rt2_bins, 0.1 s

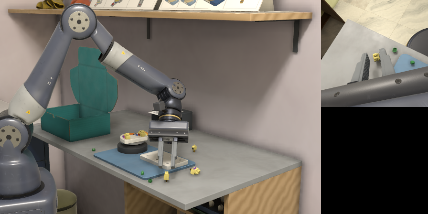R 461 -190 51, -27 -59 -76, -91 41 0, 23. Camera 72 -1333 480, 30 93 -22, 95 -31 0

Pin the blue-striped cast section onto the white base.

0 128 128 127 128 128 128 200
